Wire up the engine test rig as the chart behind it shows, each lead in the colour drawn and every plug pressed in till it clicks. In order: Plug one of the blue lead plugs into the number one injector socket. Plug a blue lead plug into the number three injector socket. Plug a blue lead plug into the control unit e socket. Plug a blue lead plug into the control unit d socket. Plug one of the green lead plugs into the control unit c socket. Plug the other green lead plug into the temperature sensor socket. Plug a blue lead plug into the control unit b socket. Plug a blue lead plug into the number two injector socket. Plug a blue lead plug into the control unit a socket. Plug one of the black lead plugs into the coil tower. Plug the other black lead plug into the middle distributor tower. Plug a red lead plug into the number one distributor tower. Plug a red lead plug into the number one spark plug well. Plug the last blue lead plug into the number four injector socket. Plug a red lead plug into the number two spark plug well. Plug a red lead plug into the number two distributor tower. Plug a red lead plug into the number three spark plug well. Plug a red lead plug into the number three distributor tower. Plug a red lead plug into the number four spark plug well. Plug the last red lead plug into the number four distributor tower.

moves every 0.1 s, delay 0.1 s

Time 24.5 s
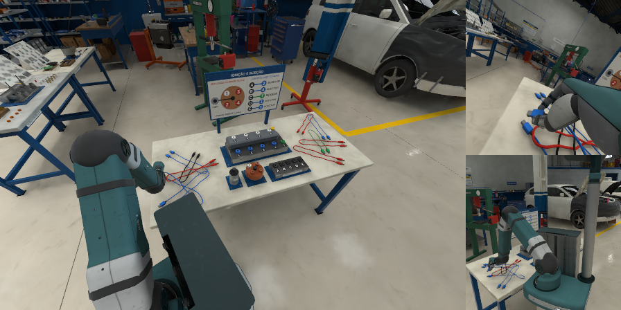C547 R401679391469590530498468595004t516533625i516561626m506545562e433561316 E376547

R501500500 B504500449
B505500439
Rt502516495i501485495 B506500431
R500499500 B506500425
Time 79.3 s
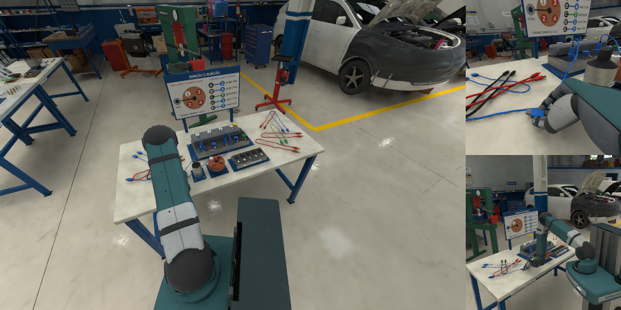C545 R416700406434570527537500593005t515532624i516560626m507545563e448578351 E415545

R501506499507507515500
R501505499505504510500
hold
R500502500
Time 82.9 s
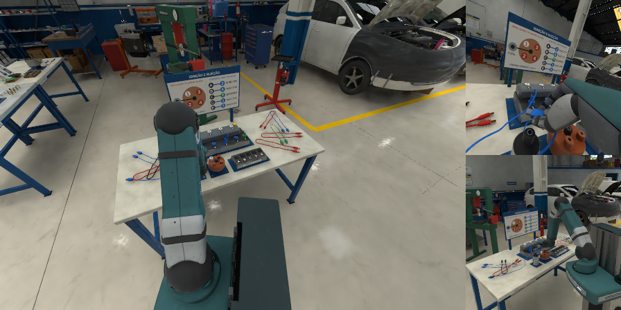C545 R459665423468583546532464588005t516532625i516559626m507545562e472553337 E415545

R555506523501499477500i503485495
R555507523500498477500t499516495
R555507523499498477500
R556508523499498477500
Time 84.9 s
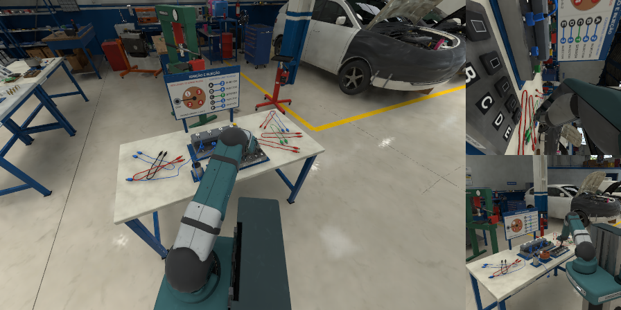C545 R545678459562570536468480593000t516541625i516553626m506544574e503583354 E415545

Rt500508497i502490497
Rt500504499i501495499m500500497
Rm500500497
Rt499504499i500496499m500500497
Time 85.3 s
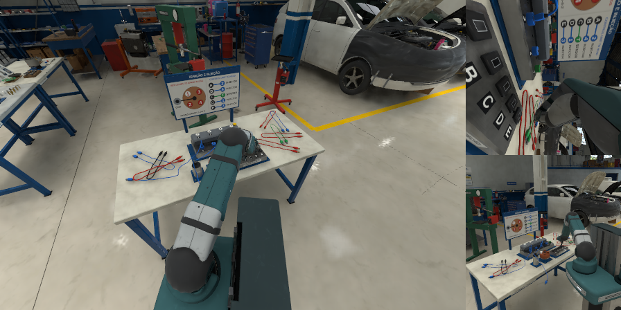C545 R545678458562570536468480593000t516540625i517551626m506544571e503583354 E415545

Rt499504498i500498499
Rm500500501
Rt500505498i501496499m500500501
Rm501500500
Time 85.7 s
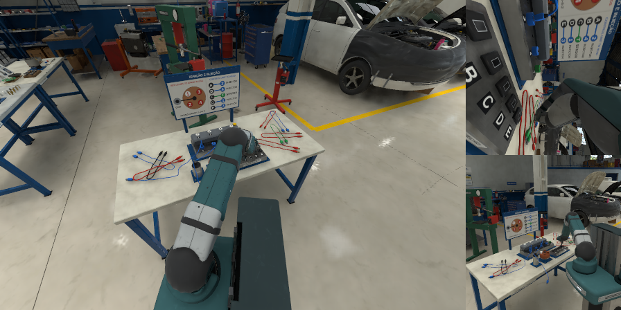C545 R545678458562570536468480593000t516541624i517552626m506544570e503583353 E415545

Rt500504499m500500499
hold
hold
Ri501497499
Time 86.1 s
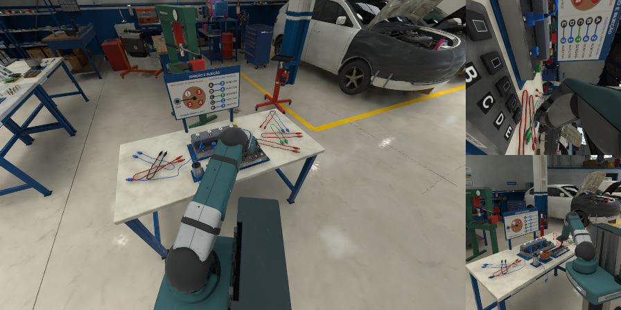C545 R545678458562570536468480593000t516540624i517551626m506544569e503583353 E415545

hold
hold
Rt500503499i500499500
Rt500502499m500500501
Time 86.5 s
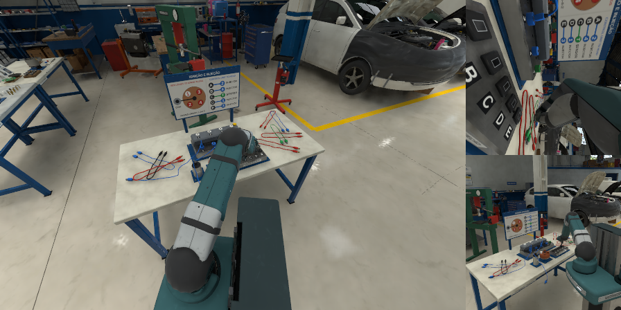C545 R545678458562570536468480593000t516540625i518551625m506544569e503583353 E415545

Rt500503498m500500502
Rt499504498i500498499m500500501
Rm500500499
hold
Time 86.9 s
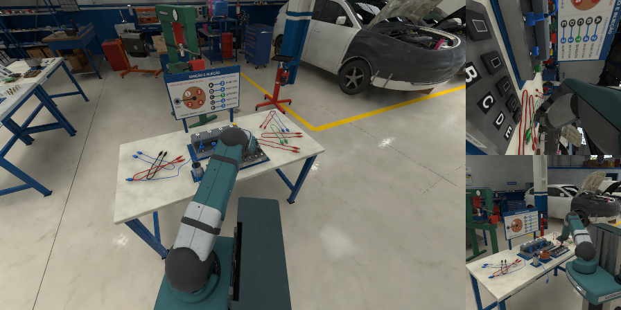C545 R545678458562570536468480593000t515539624i517550625m506544570e503583354 E415545

Rt500504499
hold
hold
Rt500504499i500501500
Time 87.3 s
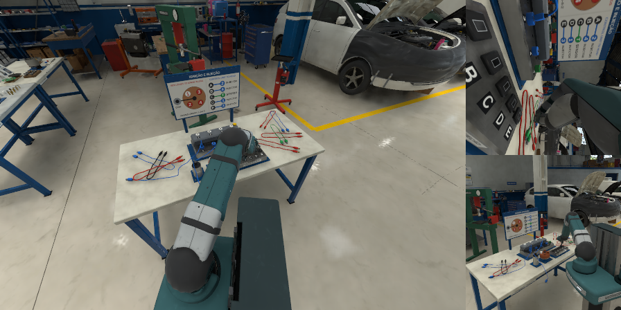C545 R545678458562570536468480593000t515538624i518549625m506544569e503583354 E415545

Rm500500501
hold
hold
Rt500503498
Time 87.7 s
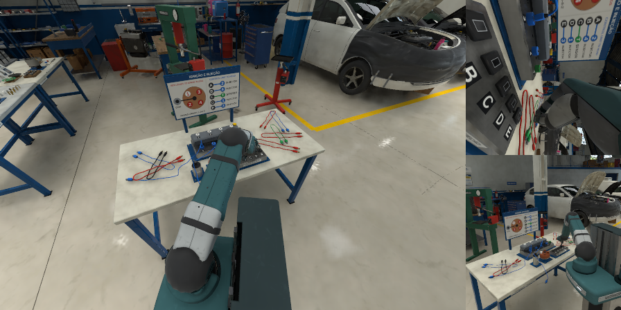C545 R545678458562570536468480593000t515538624i518549625m506544569e503583353 E415545

Ri500502500
Rt500504498i500501500
hold
Rm500500499
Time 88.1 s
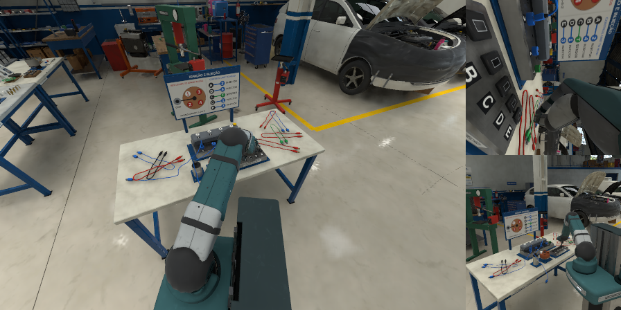C545 R545678458562570536468480593000t515538623i518549625m506544570e503583353 E415545

hold
hold
hold
hold
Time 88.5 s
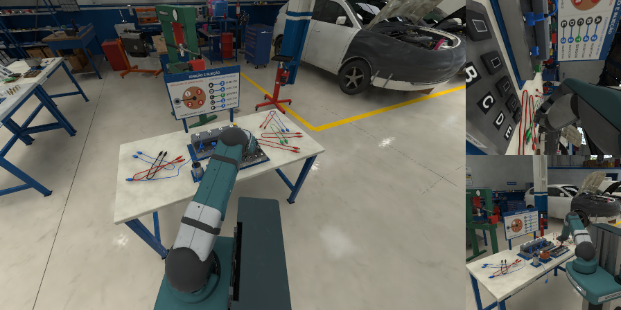C545 R545678458562570536468480593000t515538623i518549625m506544569e503583354 E415545

R491479513494497500500
R482458527488494500500t500501500i500505501
R476445535485492500500t500492500i499514502m500500503
R477450531486493500500t500484500i499517501m500500505
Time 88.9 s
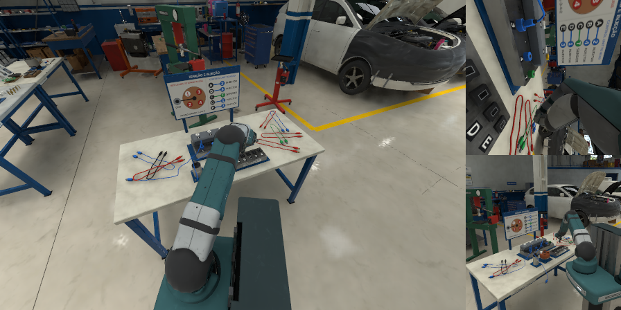C545 R541667465560573532463490593000t515538624i518550625m506544569e501580353 E415545

R485467520491496501500t500484500i498522501m500500505
R493487507t500490500i498517499
Rt500497500i499508499
Ri499501499
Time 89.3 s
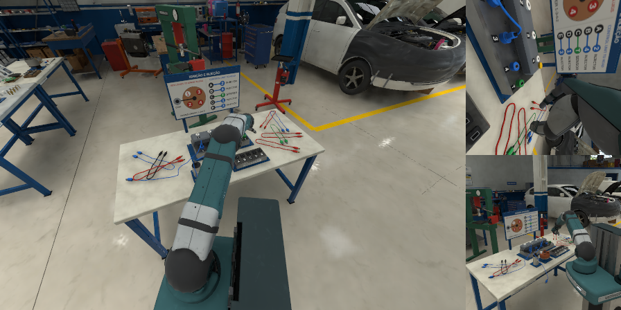C545 R536656472558577526459500591021t515522624i516573627m506543574e498580354 E415545

hold
Rt500501501 B507500500
B520500500
R499500500500500499500 B536500500
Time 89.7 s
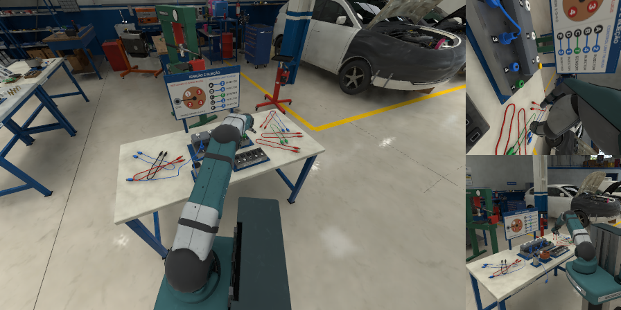C545 R535656472558577527459500591020t515522624i515572626m506543574e497580354 E415545

Rt500501500 B548500500
B557500500
R500499500500500500500 B562500500
Rt500501500 B564500500
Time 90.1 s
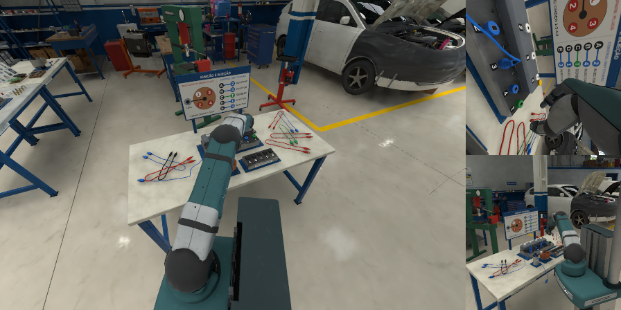C545 R535656472558577527458500591019t515523624i515572626m506543574e497580354 E415545

B562500500
B556500500
B545500500
B532500500
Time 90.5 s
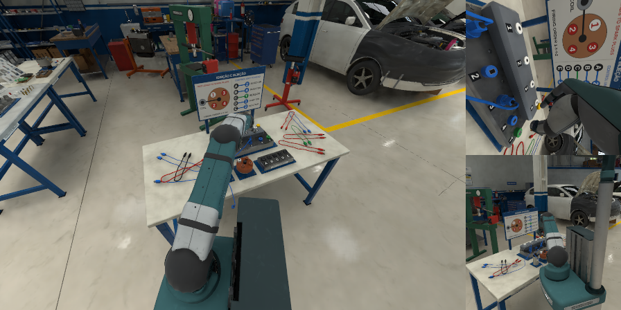C545 R536656472559577527458500591018t515524624i515572626m506543574e498580354 E415545

B517500500
hold
hold
hold
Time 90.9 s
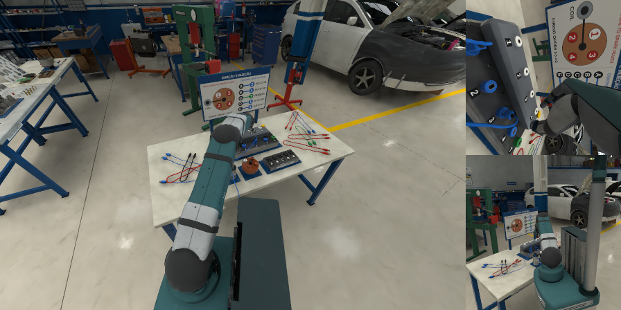C545 R536656472558577527458500591018t515524624i515572626m506543574e497580354 E415545

hold
hold
hold
hold
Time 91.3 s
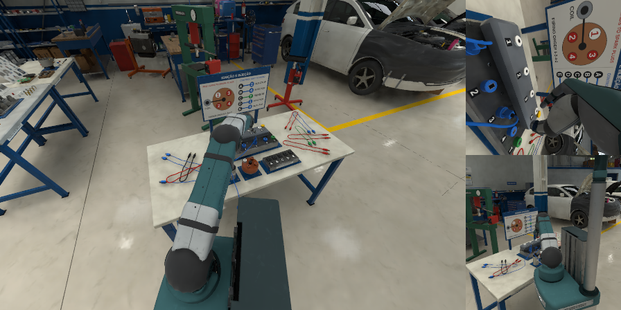C545 R535656472558577527458500591018t515524624i515572626m506543574e497580354 E415545

hold
R500513500
R500524500
R499528500
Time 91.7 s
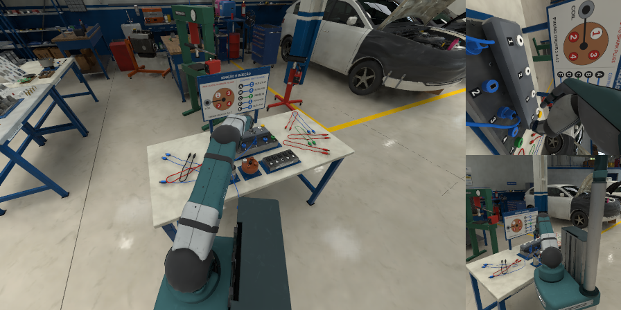C545 R536659472558577527458500591018t515524624i515572626m506543574e498581355 E415545

R499520501
R499511500
R500503500
hold
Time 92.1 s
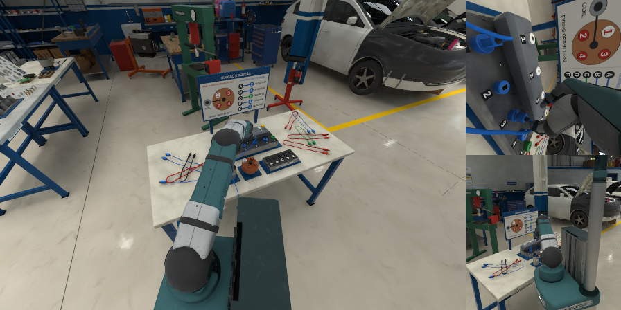C545 R535666472558577527458500591018t515524624i515572626m506543574e498585356 E415545

hold
R503508501
R506516502
R508521502500501500500
R508519503i500499500
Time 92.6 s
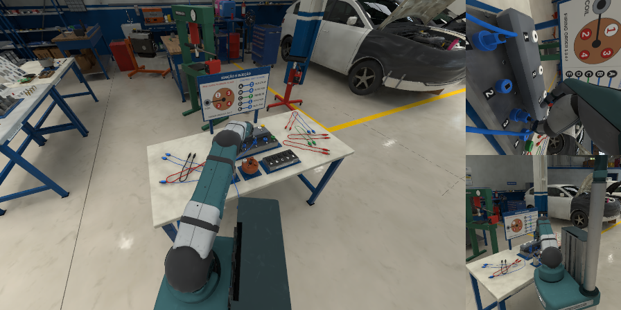C545 R537671472559577526459500591018t515524624i515572626m506543574e499590358 E415545

R507516502500501500500
R507513502
R506510503i500499500
R505509502
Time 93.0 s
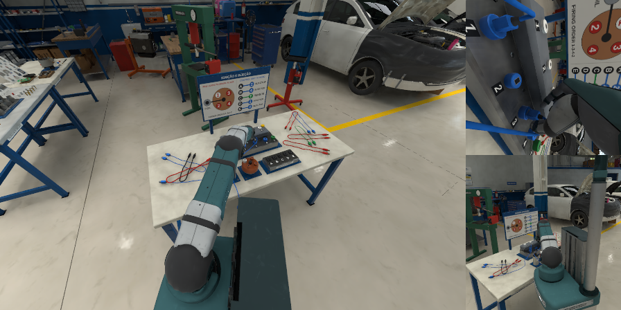C545 R540677473559577526460500592018t515524624i515571626m506543574e501596359 E415545

Ri500499500
R501502500i500498500
hold
Ri500499500
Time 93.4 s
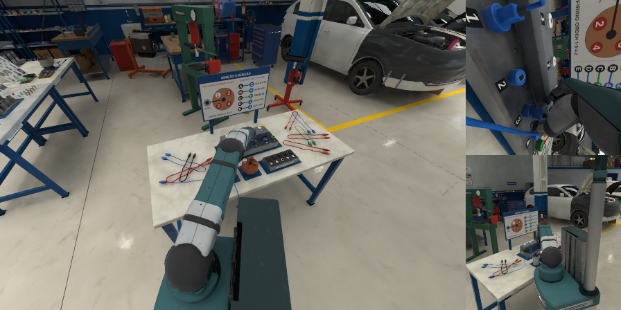C545 R541678474559577525460500592017t515524624i515570626m506543574e501597359 E415545

Rt501505500i500494500
Rt500505500i500494500
Rt500505500i500493500
R500500501500500500500t500505500i500493500
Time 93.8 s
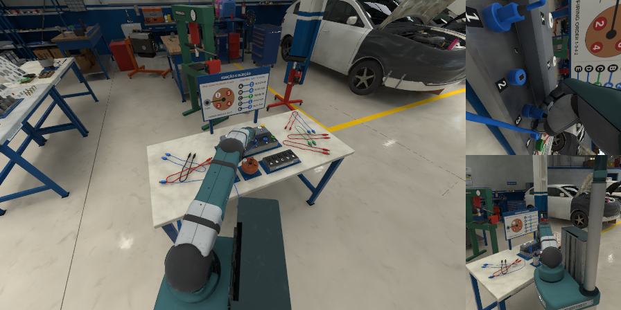C545 R541679474559576525460500592011t515528624i516564626m506543574e501598359 E415545

Rt500504500i500493500
Rt500504500i500499499
Rt500506498i501491497
Rt502518494i504479492m500500497
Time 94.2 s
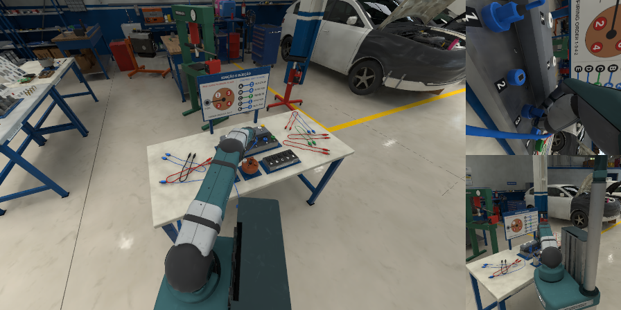C545 R541679474559577525460500592007t515531625i515561626m506544574e501598359 E415545

Rt503528488i506469486
Rt503530487i506468484m500500497
Rt503531486i506468483m500500497
Ri506468484m500500497
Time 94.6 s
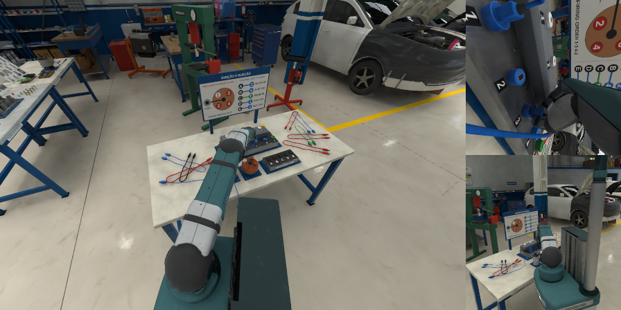C545 R541679474559576526460500592004t516533624i516559626m506544571e501598359 E415545

Rm500500497
Rm500500497
hold
R500500499m500500497
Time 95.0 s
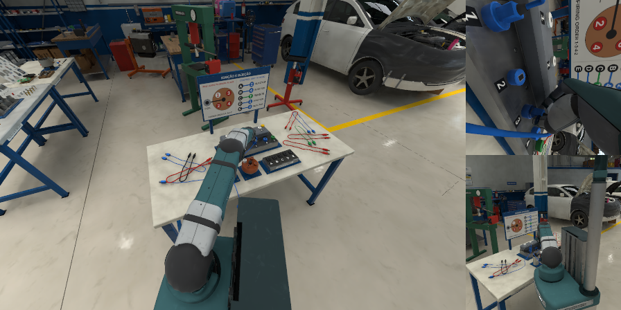C545 R541679474559576526460500592004t515533624i516560626m506544568e501598359 E415545

hold
R500500500m500500497
R500500501
R500502501
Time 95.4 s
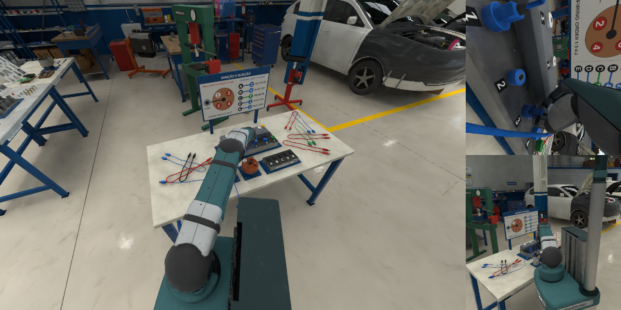C545 R541679474559576526460500592004t515533624i516560626m506544564e501598359 E415545

R501504501m500501499
R501506500
R501507500
R500509500
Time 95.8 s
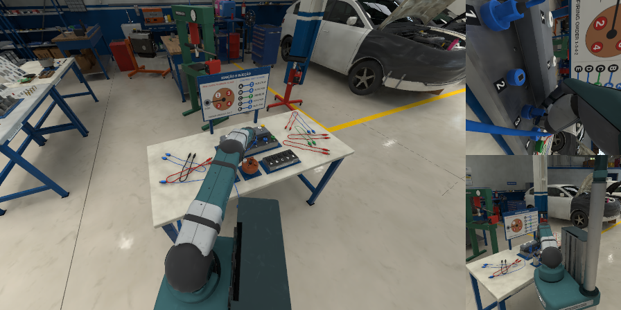C545 R541679475559576526460500592004t514533624i516560626m506545563e501599360 E415545

R500510500t506529487
R500511500
R501512499t506530487i506466483
hold
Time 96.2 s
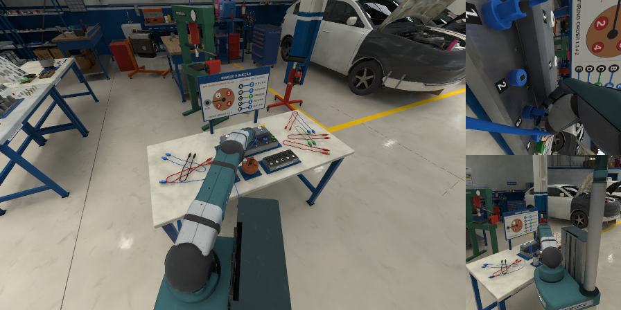C545 R541680475559576526460500592004t512534623i516560626m506545563e501600360 E415545

hold
R500505500499500500500t506529488i506467483
R500501500500500500500t505522492i504475489m500500502
R500500500t504506498i501492496m500499507
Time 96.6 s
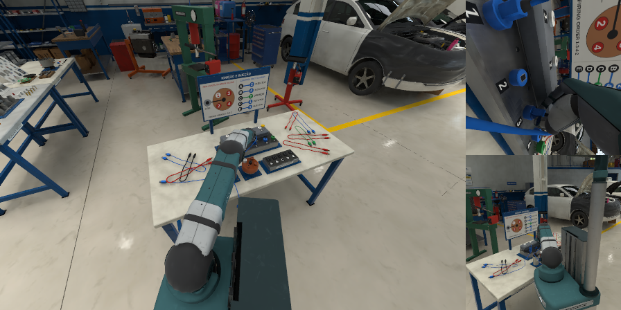C545 R541680475559576526460499592004t512534624i516560626m506545563e501600360 E415545

Rt502495500i499505499m500499506
Rt502494501i499507500m500499508
Rt502494501i499507500
R498497499
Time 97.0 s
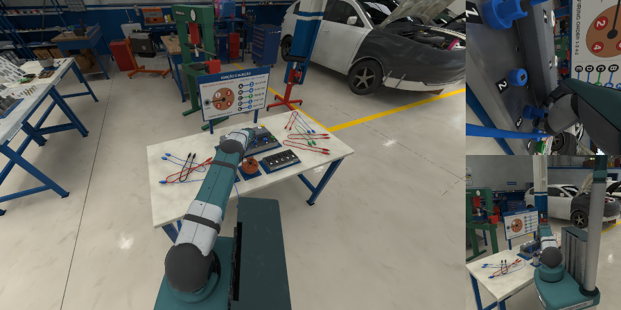C545 R541680475559576526460499592010t515529624i515564625m507543571e501599359 E415545

R497492499t500499500m500500502
R493480498500499500500i499504501
R491467496
R491459495500499500500i500499500
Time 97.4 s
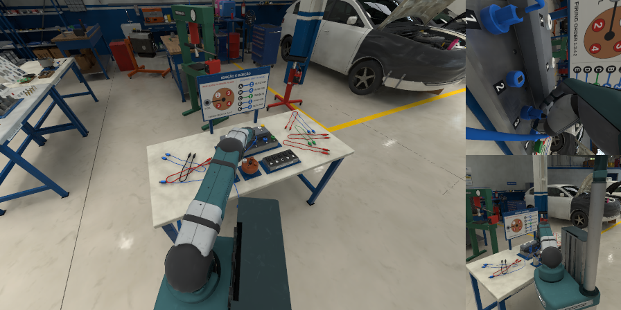C545 R539675474559576527459499591014t515527624i515568626m507543574e500592358 E415545

R493460496
R496474498
hold
R500500500
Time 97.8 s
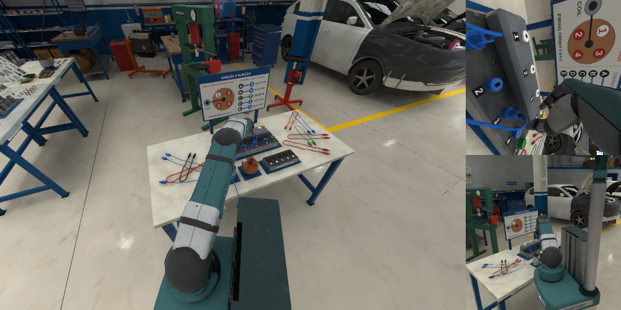C545 R537662473559576528459499591013t515527624i515567625m507543574e498584356 E415545

hold
hold
hold
hold
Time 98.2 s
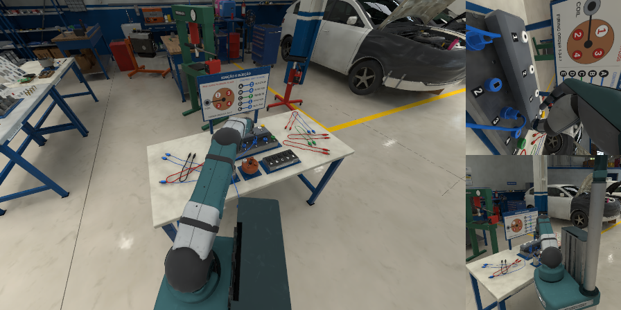C545 R537662473559576528459499591013t515527624i515567625m507543574e498584356 E415545

hold
hold
hold
hold
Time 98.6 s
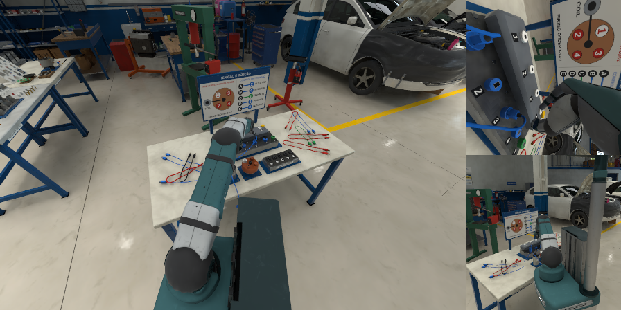C545 R537662473559576528459499591013t515527624i515567625m507543574e498584356 E415545

hold
hold
R501509500
R502519501
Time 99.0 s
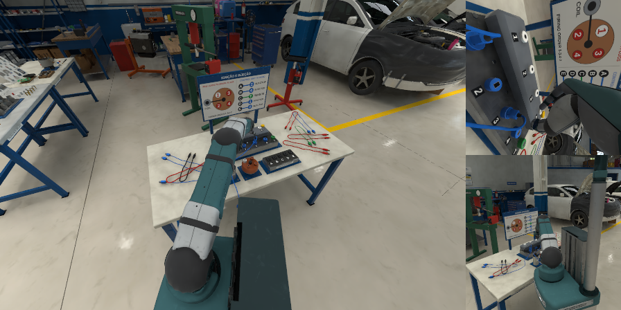C545 R537662473559576528459499591013t515527624i515567625m507543574e498585356 E415545

R504525501499500500500
R504524502
R504522502
R504520502500501500500
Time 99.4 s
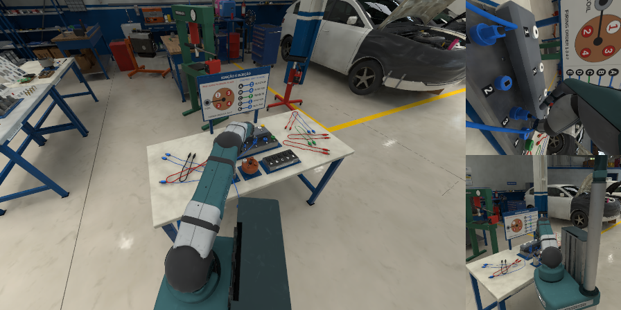C545 R538672473559576526459500591013t515527624i515567625m507543574e500592358 E415545

R505516502
R505512502
R505509502
R504508502500501500500
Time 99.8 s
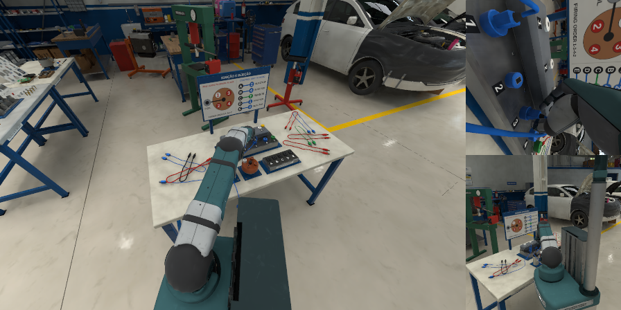C545 R540678474559576526460500592013t515527624i515567625m507543574e501598359 E415545

R503504501
hold
hold
hold
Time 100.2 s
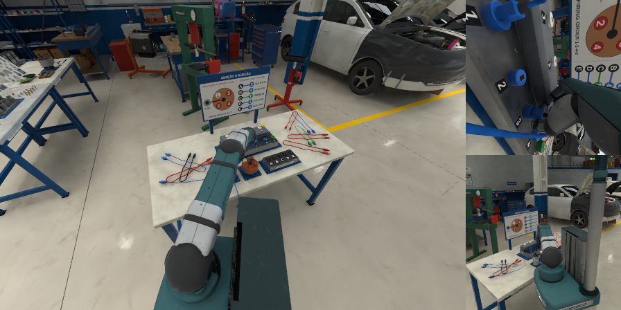C545 R541679475559577526460500592012t515527624i515566625m507543574e501599359 E415545

Rt500505500i500496500
hold
Ri500496500
Rt500504500i500495500
Rt500499500i500499500
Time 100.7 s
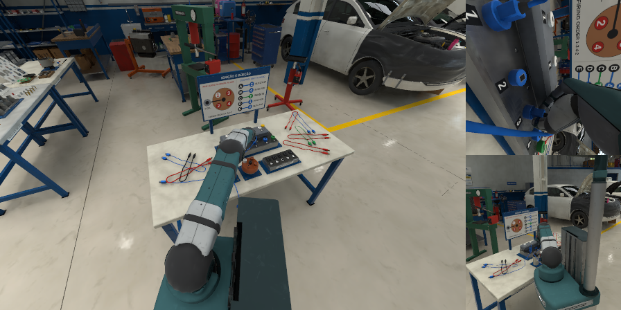C545 R541680474559577526460500592007t515531624i515563625m507543574e501599359 E415545

Rt501511496i502489496m500500499
Rt502522492i504478491m500500497
Rt504530487i506470486
R500499500t503529487m500500497
Rm500500497
Rt503529487m500500497
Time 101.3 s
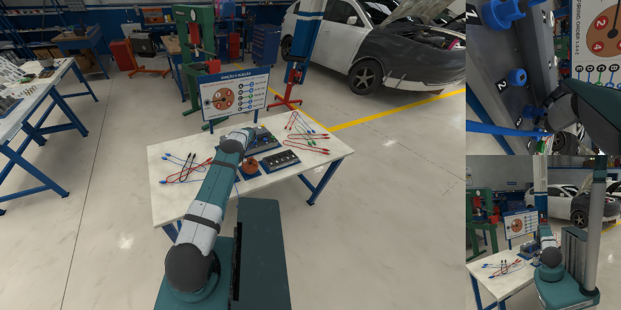C545 R541680475559577526460500592003t515534624i516560625m507544571e501599359 E415545

Rm500500497
hold
Ri506471486m500500497
hold
Rm500500497
hold
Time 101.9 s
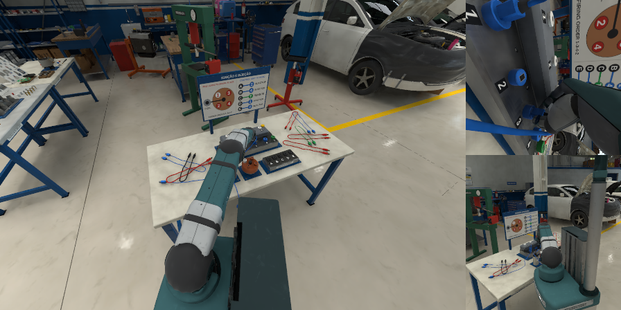C545 R541680475559577526460500592003t515534624i516560625m507544566e501599359 E415545

R500498500m500501498
hold
R500497500
hold
R500496500
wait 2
